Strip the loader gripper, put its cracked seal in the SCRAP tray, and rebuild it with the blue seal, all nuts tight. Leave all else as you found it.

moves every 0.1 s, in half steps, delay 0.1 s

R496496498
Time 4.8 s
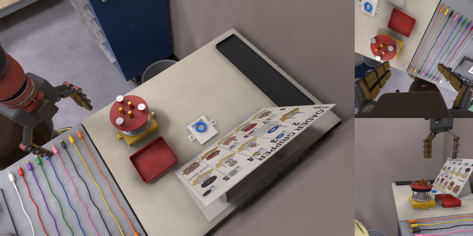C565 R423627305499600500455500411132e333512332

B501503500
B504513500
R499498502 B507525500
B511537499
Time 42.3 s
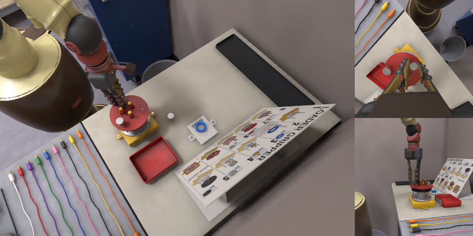C565 R442658346499600500506500600023e373515374

hold
hold
hold
R496496500500452500500
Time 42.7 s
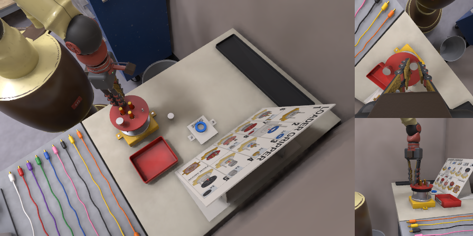C565 R442658346499600500506500600022e373515374

R496496498500404500500
R496496498500382500500
R496496498498380499500
R496496498498378499500
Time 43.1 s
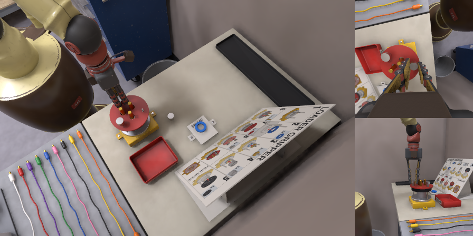C565 R442658346500600500445500583022e373515374

R498496499498378499500
R498496499498380499500
R498496499498380499500
R498496499497380501500
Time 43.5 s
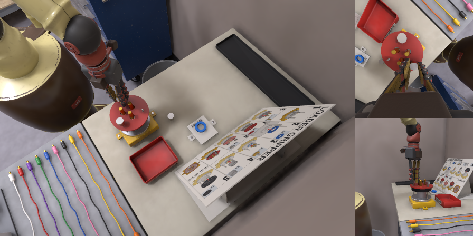C565 R442658346500600500401500511022e373515374

R498496499498380499500
R498496499500378500500
R498496499499378502500
R498496499497380501500
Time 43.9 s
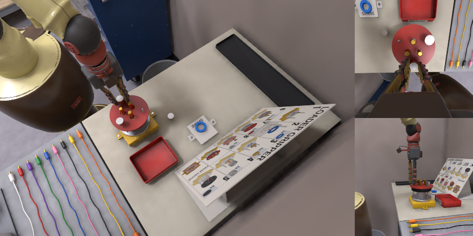C565 R442658346500600500428500431022e373515374

R498496499498380499500
R498496499500380500500
R498496499497380501500
R498496499497378501500
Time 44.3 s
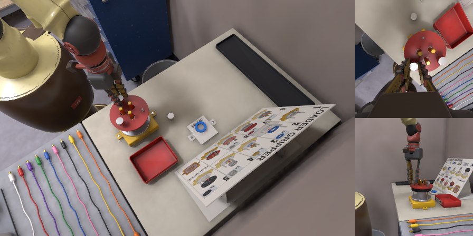C565 R442658345500600501506501400022e373515374

R497496501498378499500
R497496501498380499500
R497496501498380499500
R497496501498380499500
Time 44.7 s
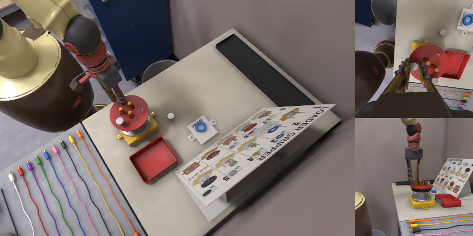C565 R442658345500600501580501440022e373515374

R497496501498380499500
R497496501498378499500
R497496501498378499500
R497496501498380499500
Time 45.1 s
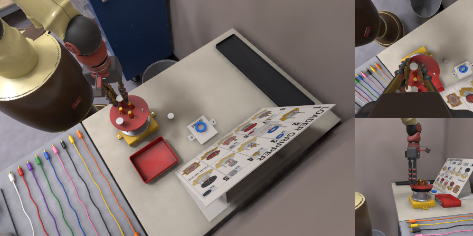C565 R442658345500600500597500523022e373515374

R497496501498388499500
R497496501500428500500
R497496501500472500500
hold
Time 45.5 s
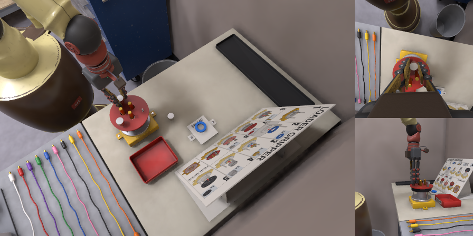C565 R442658345500600500564500577022e373515374

hold
R496496500500500500510
R496496500500500500507
hold
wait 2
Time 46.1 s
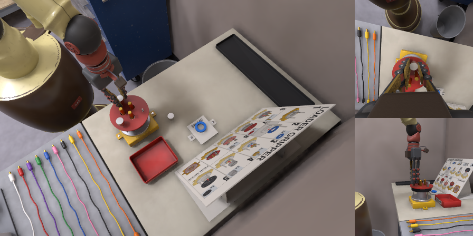C565 R442658345500600500564500577022e373515374

hold
R498496499500508500500
R499498497500546500500
R499498497500590500500
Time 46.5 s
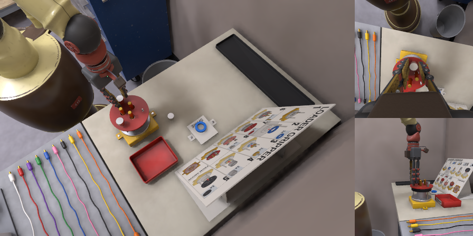C565 R442657346500600500568500574029e373515375

R496498498501612498500
R496496500501616498500
R496496500501616498500
R498496499500616500500
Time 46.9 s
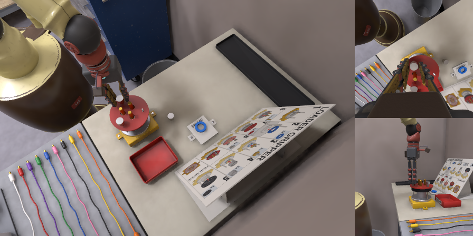C565 R442657346500600500600500504029e372515375

R498498499502616501500
R498498499503616499500
R496498498501616498500
R496496498500616500500
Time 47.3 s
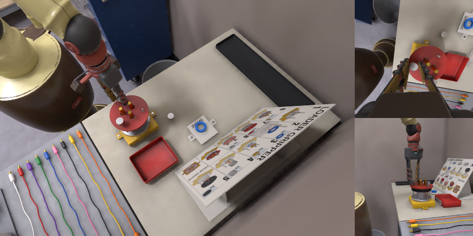C565 R442658346500600500570500428029e373515374

R498496499500614500500
R498498499501614498500
R498498499501616498500
R496496498503616499500
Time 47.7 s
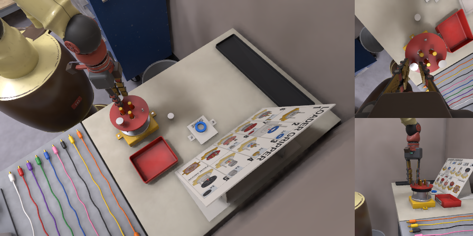C565 R442658346500600500494500400029e373515375

R496496498502616501500e511498496
R496498498500616500500
R497498501500616500500
R497498501501616498500
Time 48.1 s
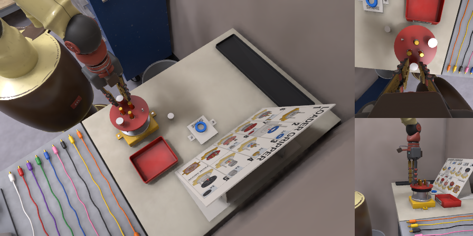C565 R442658345500600500422500438029e373515374

R496496498501616498500
R496496498501616498500
R496496498501616498500
R498496499501608498471
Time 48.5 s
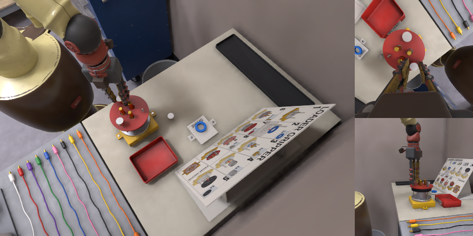C565 R442658345500600500401500517029e373515374

R497498501500568500500
R497498501500526500500
hold
hold
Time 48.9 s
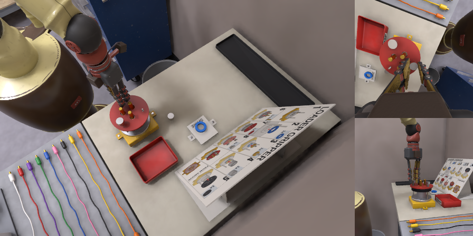C565 R442658346500600499416500555023e373515375

hold
hold
hold
R496496498500494500500
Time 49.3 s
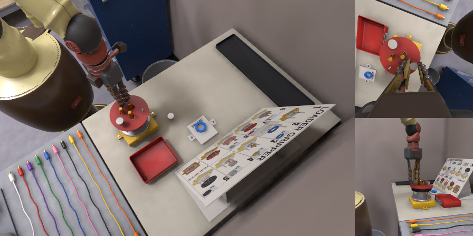C565 R442658346500600499416500554022e373515375

R496496498500454500500
R496496498500412500500
R496496498500388500500
R499496497500384500500
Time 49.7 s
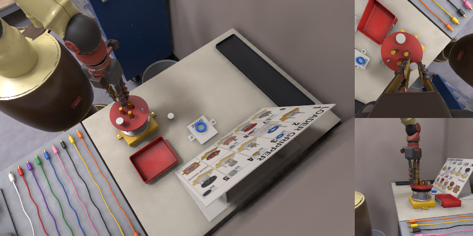C565 R442658346500600500401500516022e373515374

R499496497499384502500
R499496497499384502500
R498496499499384502500
R498496499498384499500
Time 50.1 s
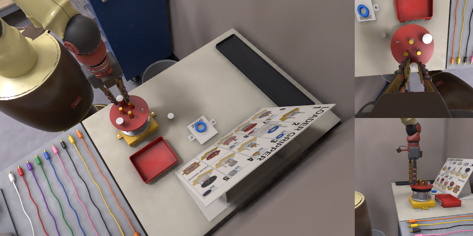C565 R442658346500600500422500437022e373515374

R500496500498384499500
R500496500497384501500
R500496500497384501500
R500496500498384499500
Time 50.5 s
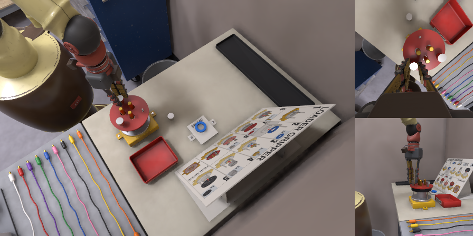C565 R442658345500600500495500400022e373515374

R500496500498384499500
R499496502498384499500
R499496502498384499500
R499496502498384499500
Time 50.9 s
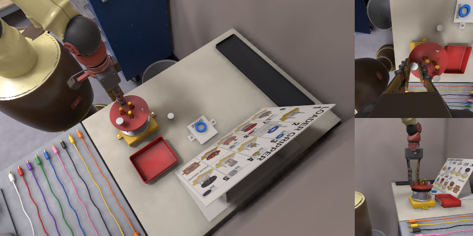C565 R442658345500600501571501429022e373515374

R497496501498384499500
R497496501498384499500
R497496501498384499500
R497496501498384499500
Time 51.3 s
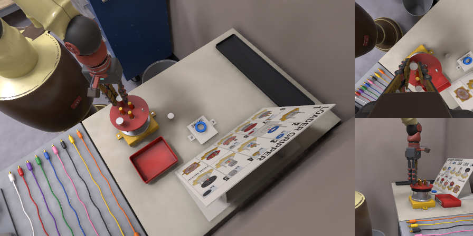C565 R442658345499600501600501505022e373515374

R497496501498384499500
R497496501500392500500
R496496500500432500500
R496496500500474500500
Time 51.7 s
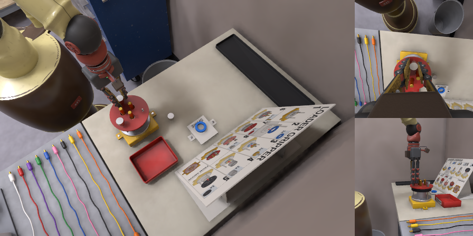C565 R442658345500600500567500574022e373515374

hold
hold
R496496500500500500510
R496496500500500500507
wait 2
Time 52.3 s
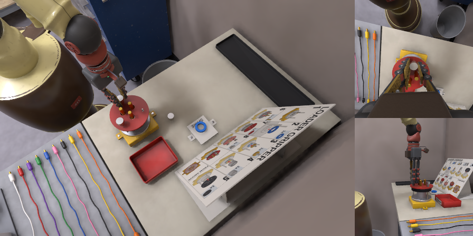C565 R442658345500600500563500577022e373515374

hold
hold
R498498499500508500500
R499498497500546500500
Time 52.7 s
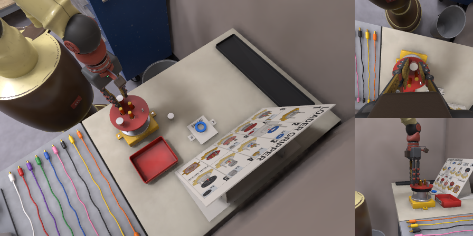C565 R442657346500600500564500577029e373515374

R499496497500590500500
R498496499501612498500
R496496498501616498500
R496498498501616498500
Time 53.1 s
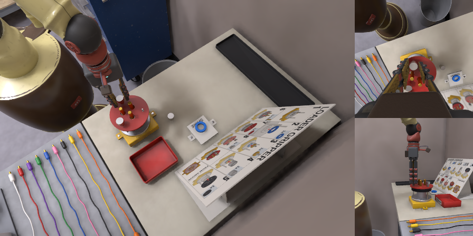C565 R442657346500600500597500525029e373515374

R498498499500616500500
R498498499500616500500
R498496499501616498500
R496496498501616498500
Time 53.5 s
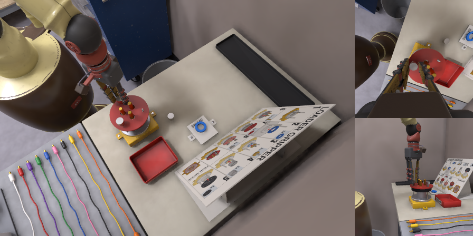C565 R443657345500600500583500444029e373515374

R496496500503616499500
R496498498503616499500
R498498499500616500500
R498498499500614500500
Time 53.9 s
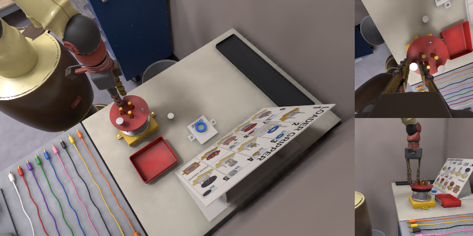C565 R442657345500600500514500401029e373515374

R497496501501614498500
R496496498501616498500
R496496498501616498500
R496496498503616499500
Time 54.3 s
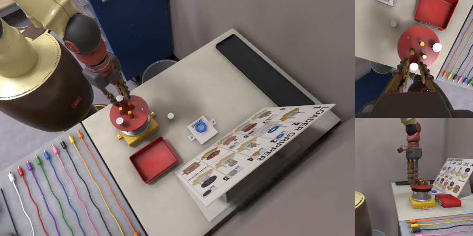C565 R442657345500600500436500423029e373515375

R496498498503616499500
R498498499500616500500
R498498499500616500500
R497496501501616498500
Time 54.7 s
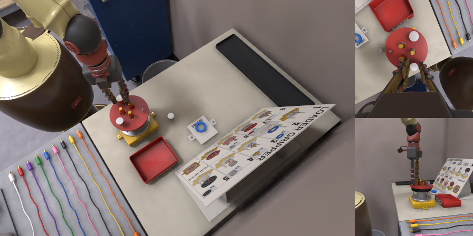C565 R442658345500600500400500496029e373515374

R496496498501608498471
R496496498501570498500
hold
R497496501500504500500
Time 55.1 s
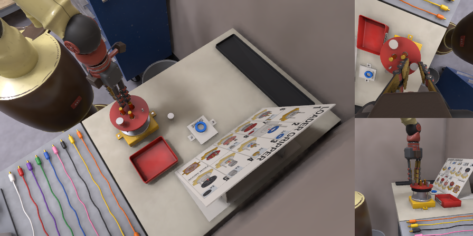C565 R442657345500600500416500555029e373515374

hold
hold
hold
hold
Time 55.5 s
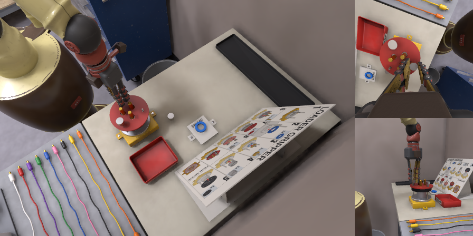C565 R442657345500600500417500555023e373515375

R498496499500492500500
R498496499500452500500
R498496499500410500500
R498496499500390500500
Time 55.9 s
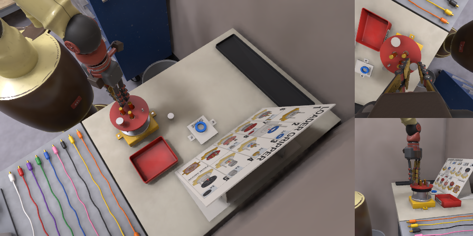C565 R442657345500600500406500535022e373515374

R498496499500386500500
R498496499500384500500
R498496499500384500500
R498496499498384499500
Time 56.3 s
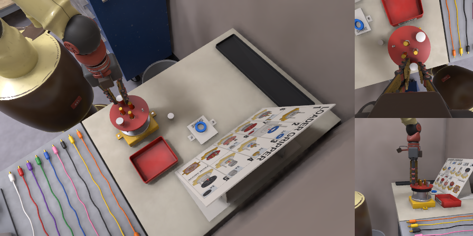C565 R442657345500600500411500455022e373515374

R498496499497384501500
R498496499497384501500
R498496499499384502500
R498496499497384501500
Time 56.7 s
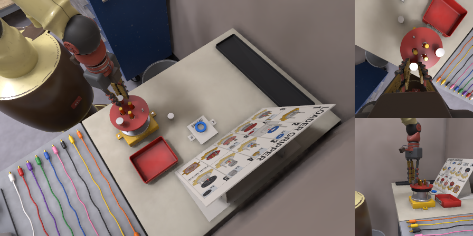C565 R442657345500600500474500404022e373515374

R498496499498384499500
R498496499498384499500
R498496499498384499500
R498496499498384499500
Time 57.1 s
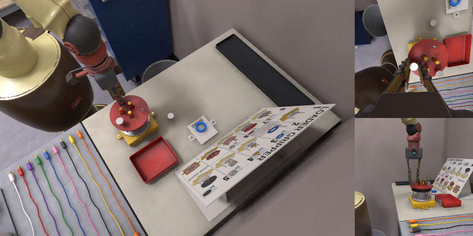C565 R442657345500600501554501416022e373515374

R498496499498384499500
R498496499498384499500
R498496499498384499500
R496496498498384499500
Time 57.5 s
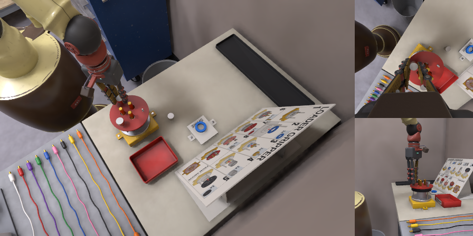C565 R442657346500600501599501484022e373515374

R496496498498384499500
R498496499498384499500
R498496499498392499500
R498496499498430499500
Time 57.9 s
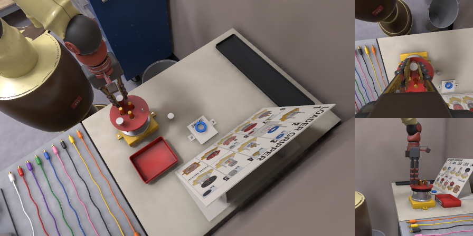C565 R442657346499600501579500562022e373515374

R498496499498472499500
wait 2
R499496497498500499510
R499496497498500499507
hold
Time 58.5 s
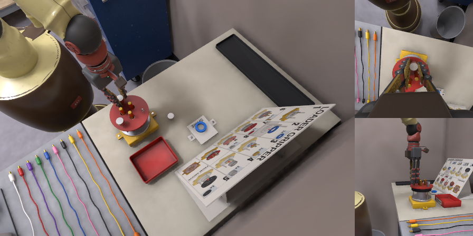C565 R442657346499600501564500577022e373515374

hold
hold
hold
R496498500500508500500
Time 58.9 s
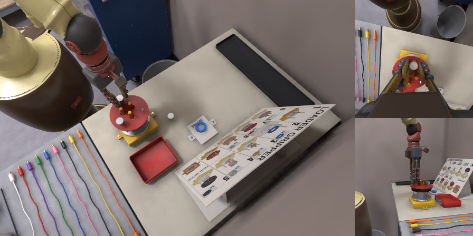C565 R443657345499600500564500577029e373515374

R496498500501546498500
R496498500501590498500
R496496500501612498500
R496496500500616500500
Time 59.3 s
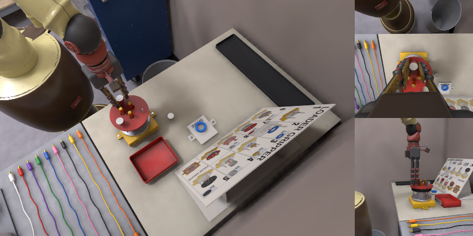C565 R442657345500600500585500553029e373515374

R496496498500616500500
R498498499501616498500
R498498499501616498500
R496498498503616499500
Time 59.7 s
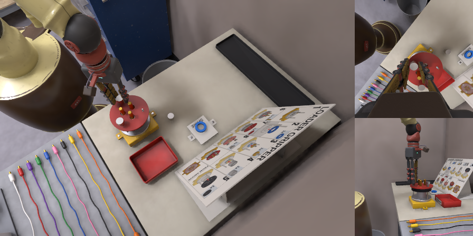C565 R442657346500600500596500473029e373515375

R496496498503616499500
R496496498500616500500
R498496499500614500500
R497498501501614498500
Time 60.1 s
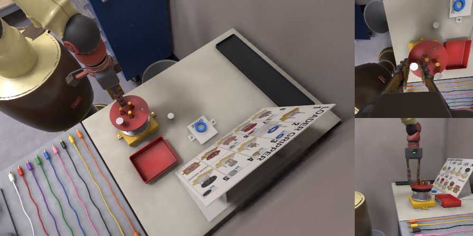C565 R442657345500600500544500410029e372515375

R498498499501616498500
R496496498503616499500
R496496498503616499500
R496496498500616500500
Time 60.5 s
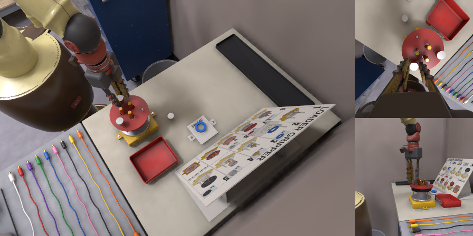C565 R442657346500600500463500407029e372515375

R497498501500616500500
R498498499501616498500
R496498498501616498500
R496496498501616498500
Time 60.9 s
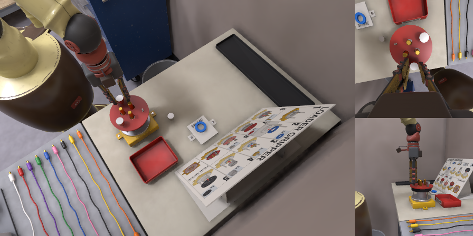C565 R442657346500600500406500465029e373515375

R497496501503616499500
R498496499503608499471
R498496499500570500500
hold
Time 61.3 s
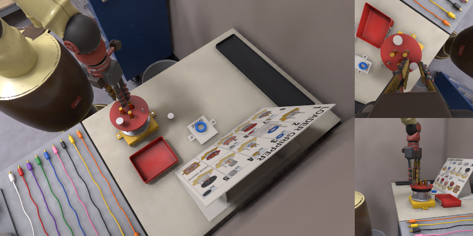C565 R442657346500600500410500545029e373515374

hold
R496498498
hold
hold
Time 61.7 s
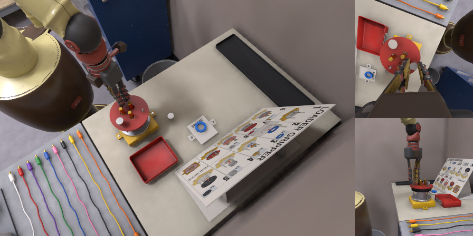C565 R442657346500600500416500555023e373515375

hold
R496498498500494500500
R496496498500454500500
R496496498500412500500
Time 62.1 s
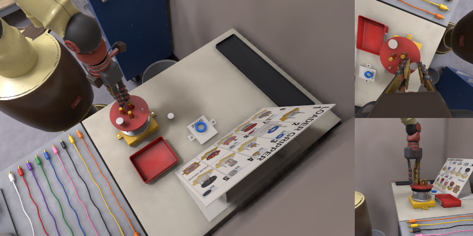C565 R442657346500600500415500553022e373515375

R496496498500388500500
R498496499500384500500
R498496499498384499500
R498494499498384499500
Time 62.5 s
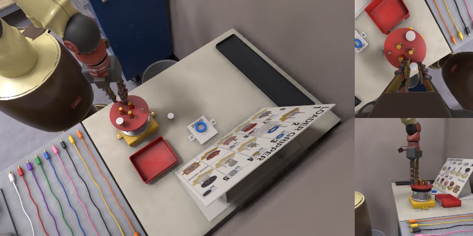C565 R442657346500600500401500484022e372515375

R498494499500384500500
R498494499499384502500
R498494499497384501500
R498494499498384499500
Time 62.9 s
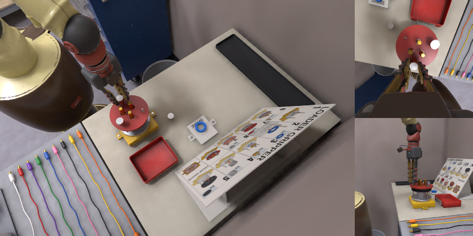C565 R442657346500600501445500416022e372515374

R498494499498384499500
R498494499498384499500
R500492500498384499500
R499492502498384499500
